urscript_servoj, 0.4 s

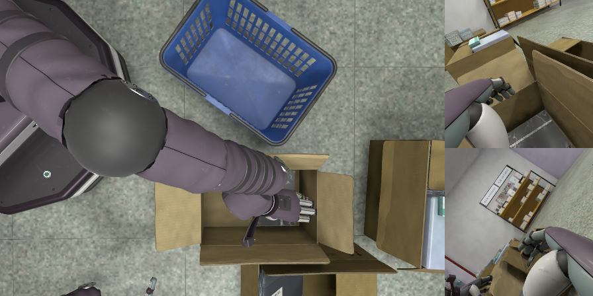R joints 27 92 8 69 -88 -71 100, 680 -51 292, -5 99 14, 100 5 4, 114, tips 15 -24 137, 21 109 141, 4 109 141, -13 110 136, -28 111 118. L joints 0 64 -31 83 163 8 -129, 725 289 251, 17 -21 -96, -78 -63 0, 114, tips 15 41 127, 21 -125 130, 4 -126 130, -12 -127 125, -29 -124 110. Torso joints 72. Camera 473 316 1076, 3 0 -100, 71 70 2
servoj([0.4670, 1.6034, 0.1464, 1.2118, -1.5417, -1.2419, 1.7448]) # right
rq_move(0) # right
set_thumb([0.015, -0.024, 0.137]) # right
set_index([0.021, 0.109, 0.141]) # right
set_middle([0.004, 0.109, 0.141]) # right
set_ring([-0.013, 0.110, 0.136]) # right
set_little([-0.028, 0.111, 0.118]) # right
servoj([-0.0084, 1.1110, -0.5419, 1.4512, 2.8530, 0.1402, -2.2492]) # left
rq_move(0) # left
set_thumb([0.015, 0.041, 0.127]) # left
set_index([0.021, -0.125, 0.130]) # left
set_middle([0.004, -0.126, 0.130]) # left
set_ring([-0.012, -0.127, 0.125]) # left
set_little([-0.029, -0.124, 0.110]) # left
set_torso([0.072])

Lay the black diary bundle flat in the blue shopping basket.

servoj([0.4671, 1.6035, 0.1465, 1.2110, -1.5427, -1.2433, 1.7462]) # right
servoj([-0.0808, 1.4915, -0.7745, 1.0929, 2.9000, -0.0722, -1.9859]) # left
set_thumb([0.015, 0.041, 0.126]) # left
set_ring([-0.013, -0.128, 0.124]) # left
set_little([-0.030, -0.127, 0.106]) # left
